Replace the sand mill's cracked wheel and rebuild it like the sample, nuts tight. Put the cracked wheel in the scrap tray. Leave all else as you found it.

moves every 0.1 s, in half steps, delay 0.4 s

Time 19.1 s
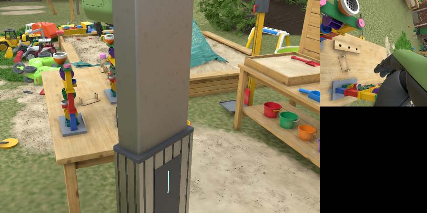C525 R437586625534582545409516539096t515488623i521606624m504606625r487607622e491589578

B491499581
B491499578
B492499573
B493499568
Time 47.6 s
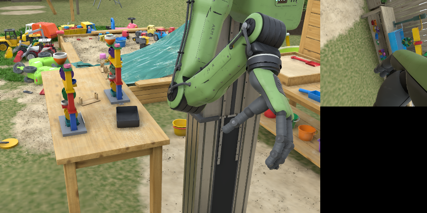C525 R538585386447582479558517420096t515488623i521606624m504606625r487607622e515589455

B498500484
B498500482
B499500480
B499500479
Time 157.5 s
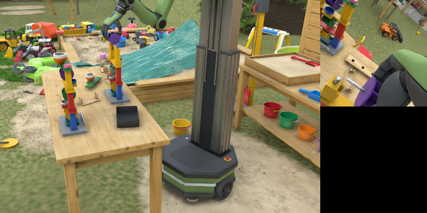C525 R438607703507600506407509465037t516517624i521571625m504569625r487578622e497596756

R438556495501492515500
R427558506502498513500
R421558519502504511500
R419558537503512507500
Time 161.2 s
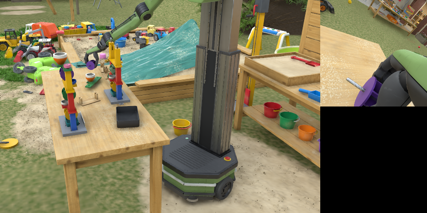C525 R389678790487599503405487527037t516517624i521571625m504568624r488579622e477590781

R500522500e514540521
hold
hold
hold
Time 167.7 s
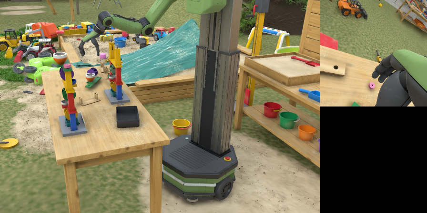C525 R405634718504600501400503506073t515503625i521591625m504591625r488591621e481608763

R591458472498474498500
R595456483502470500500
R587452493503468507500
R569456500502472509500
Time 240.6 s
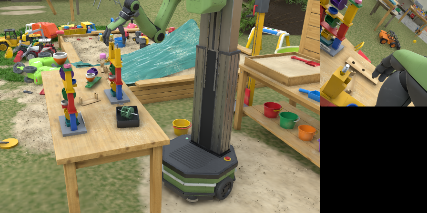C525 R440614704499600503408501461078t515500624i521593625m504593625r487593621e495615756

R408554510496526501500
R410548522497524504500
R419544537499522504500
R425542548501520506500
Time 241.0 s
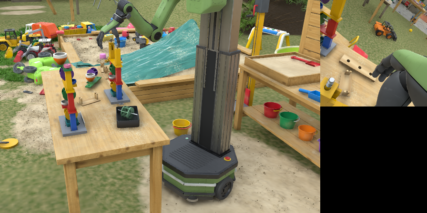C525 R428623703505600500403505477078t515500624i521593625m504593625r487593621e490613756

R431542559503520507500
R435546570505520505500
R441548580507518506500
R448548585507516506500
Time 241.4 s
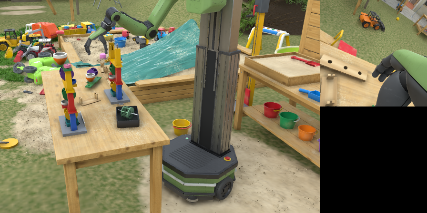C525 R411632709503600499400502493078t515500624i521593625m504593625r487593621e484609760

R455548591507516506500
R461548592507516506500
R469548594507514506500
R475548595507512506500
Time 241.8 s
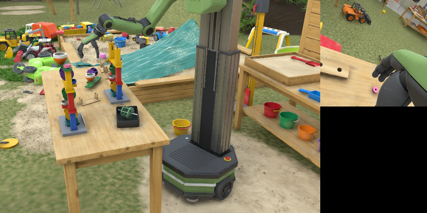C525 R398642725500600503400499506078t515500624i521593625m504593625r487593621e480606768

R480550598507510506500
R484550599507508506500
R488548600507508506500
R492546600505508507500
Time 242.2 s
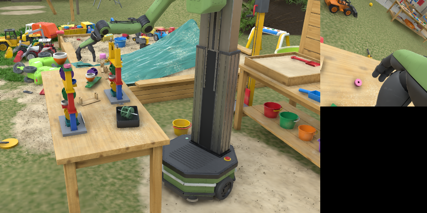C525 R391653744497600508401495516078t515500624i521593625m504593625r487593621e479604777

R496548601503508507500
R500546600503506507500
R502542592501504506500
R504536582499504506500
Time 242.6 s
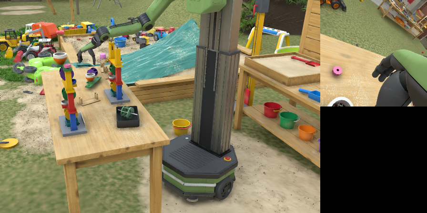C525 R388663764493599513403491522078t515500624i521593625m504593625r487593621e481602786

R503528564497504505500
R503518547
R501508525500502502500
hold
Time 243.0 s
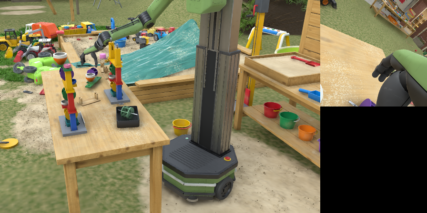C525 R388672783490599514404486525078t515500624i521593625m504593625r487593621e482601793

hold
hold
hold
hold
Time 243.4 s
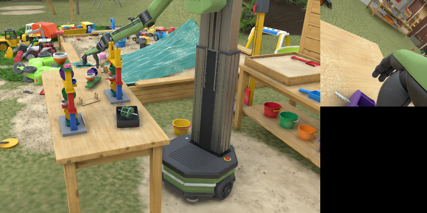C525 R388675790488598513405485527078t515500624i521593625m504593625r487593621e483600794

R502502500
R502506500e502506502
hold
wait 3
R500514498498498502500
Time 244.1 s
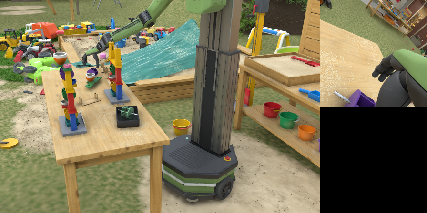C525 R388676790488598513405485527078t515500624i521593625m504593625r487593621e483601795

R500530498494496501500
R500544500492496500500
R498548500492498500500
R500544502492498500500
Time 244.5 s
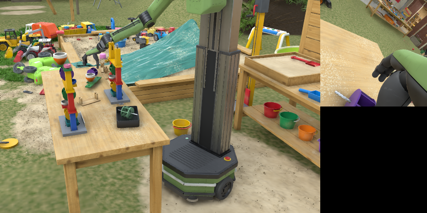C525 R388676790488598512405485526078t515500624i521593625m504593625r487593621e483601794

R502534500494498501500
R502518502
hold
hold
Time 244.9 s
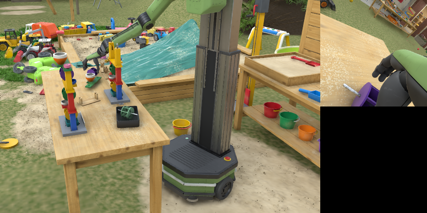C525 R388685789487599507404486525078t515500624i521593625m504593625r487593621e481602789

hold
Rt500508500i500491500m500491500r500491500
Rt500512500i500488500m500488500r500488500
Rt500511500i500488500m500488500r500488500
Rt500510500i500488500m500488500r500488500
Rt500510500i500488500m500488500r500488500
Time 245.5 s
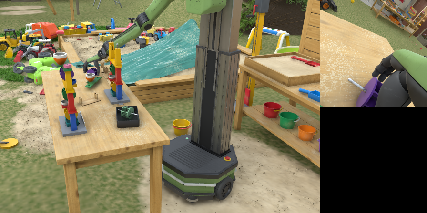C525 R388688790487599505404486525077t515500624i521593625m504593625r487593621e479602784

Rt500510500i500488500m500488500r500488500
Rt500505500i500499500m500502500r501499500
Rt500512498i500498499m500504499r501498499
Rt500519497i500494498m500502499r501496499
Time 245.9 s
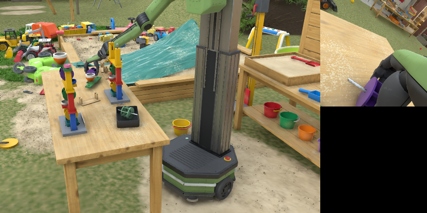C525 R388688790487599505404486525049t515513625i521577626m504576625r487577622e479602784

Rt500516497i500492498r500496499
Rt500517497i500489498m500494499r500496499
Rr500496499
Rm500493499
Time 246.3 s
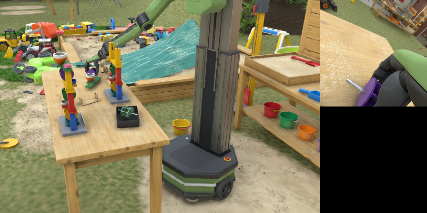C525 R388688790487599505404486525045t516515624i521576626m504574625r487577622e479602784

Rt499516497m500495499
Ri500492499m500497500
R500494500
R500482500e500482500
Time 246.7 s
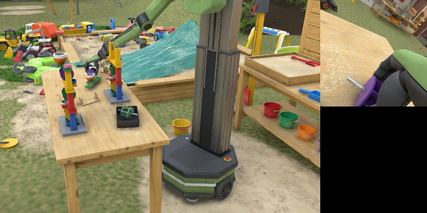C525 R388688790487599505404486525038t517518624i520572625m504572624r487579622e479602784

R500464500e498464498
R500454498e498452498
R500454498e500454498
R500464500e498464498
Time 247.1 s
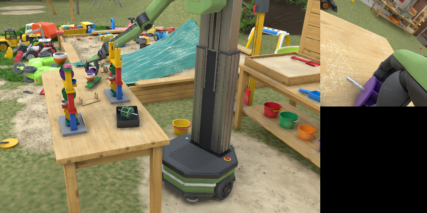C525 R388688790487599505404486525038t516518624i520572625m504571624r487579622e479601785

R500482500e498480498
hold
hold
hold
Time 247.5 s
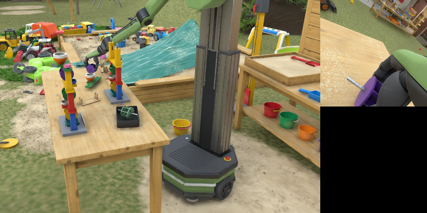C525 R388680790487599505404486525038t516518624i520572625m504571624r487579622e479594785

hold
R499486496502500498500
R497474487507500495500
R495462464509500494500
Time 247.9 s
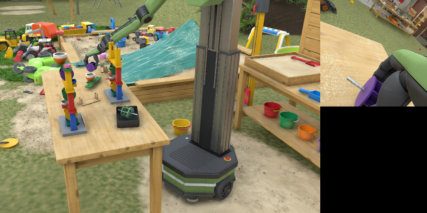C525 R388678790487599505404486525038t516518624i520572625m504571624r487579622e479592784

R494456442510498490500
R494448419508494491500
R496446407506492493500
R502448402501492494500
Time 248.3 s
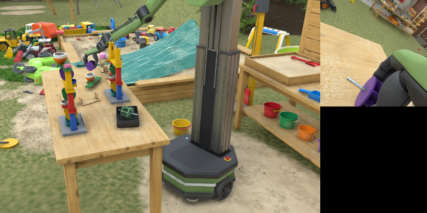C525 R388673787490599509404488525038t516518624i520572625m504571624r487579622e480592786

R504448401499490494500
R508448400499490496500
R512448400496488497500
R518448404496488497500
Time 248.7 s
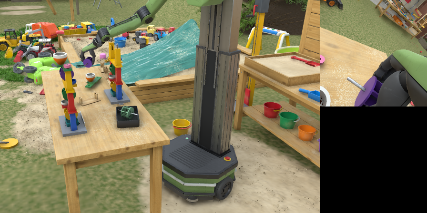C525 R387663769494599513402492520038t516518624i520572625m504571624r487579622e480593784

R523450405496486497500
R527450408494484499500
R532452411494484499500
R536450413494482499500
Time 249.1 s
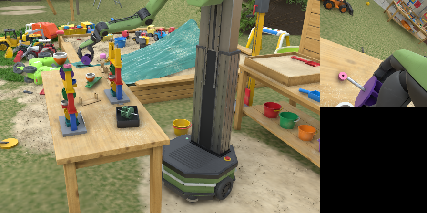C525 R390652749496599511401495512038t516518624i520572625m504571624r487579622e480595778

R542448413494480501500
R548448414494480501500
R555448419494480499500
R561448423494480499500
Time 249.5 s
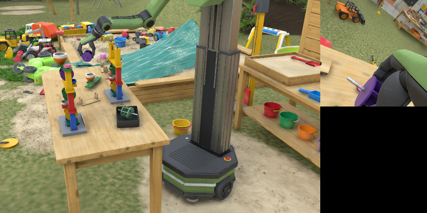C525 R396641731496600507400496500038t516518624i520572625m504571624r487579622e482597772

R566448428494480499500
R572448435494480499500
R576448446496480497500
R577452461499484494500
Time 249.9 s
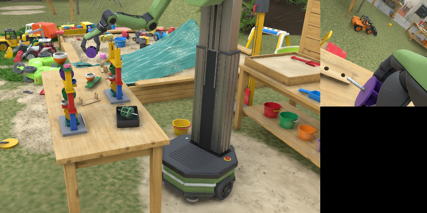C525 R407630714495600502401495486038t516518624i520572625m504571624r487579622e486601766

R576454477502486492500
R574458488504488491500
R568460497506490491500
R552470504506492491500
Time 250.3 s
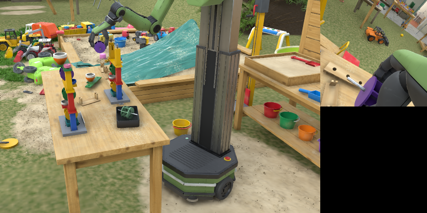C525 R422619703496600499404496473038t516518624i520572625m504571624r487579622e492604760

R536484505506494493500
R518510504
R506528501
R500526500500500498500
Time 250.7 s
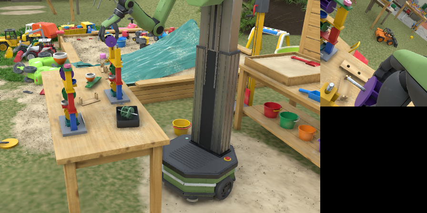C525 R436611702502600502406502466038t516518624i520572625m504571624r487579622e495605757

hold
hold
hold
R500502500
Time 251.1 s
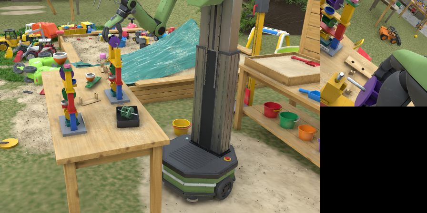C525 R438614703504600503407505464038t516518624i520572625m504571624r487579622e497606757

R500506502
R502510502500498502500
R502512502500496502500t501516498
R502512502
R500510502
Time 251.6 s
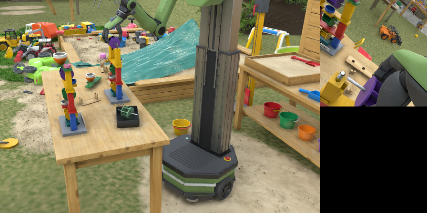C525 R438615703504600503407505464038t516518624i520572625m504571624r487579622e498607758

R500510500
R500512500
R500512500500500498500
R500512500
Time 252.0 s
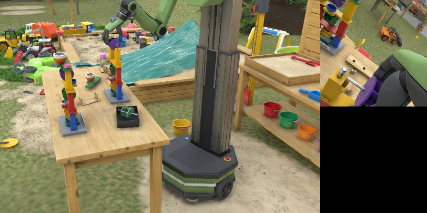C525 R438618703503600503407504463038t517518624i520572625m504571624r487579622e499607759

R500512500
R500512500
R500510500500500498500
R500510500t499516497i501491498
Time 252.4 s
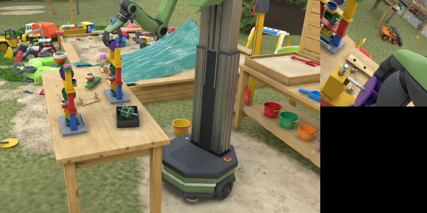C525 R438620703504600504407505463038t517518624i520572625m504571625r487579622e500608760

R500512498
R500512500
R500512500
R500512500500500498500
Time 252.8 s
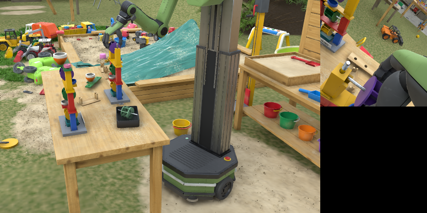C525 R438623703505600504407506463038t517518624i520572625m504571625r487579622e501608760

R500512500
R500512500
R500512500
R500510500500500498500
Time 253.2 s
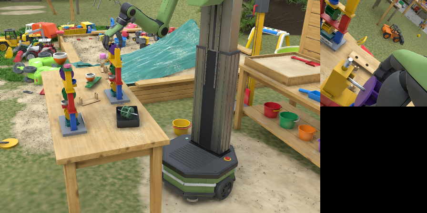C525 R438625703505600504407506463038t517518624i521572625m504571624r487579622e502608760

R500508500
hold
hold
Rt500512498i500494499r500496499
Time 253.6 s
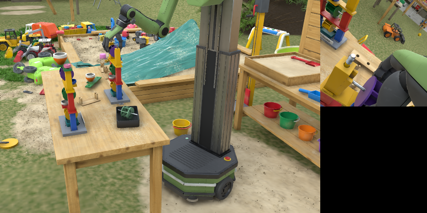C525 R438628703506600504407507463038t517518624i521572625m504571624r487579622e502608761

Rt500504500i500498500m500499500r500499500
Rt500499500i500501500m500501500r500501500
Rt500498500i500502500m500503500r500502500
Rt500497500i500503500m500504500r500503500
Rt500496500i500504500m500505500r500504500
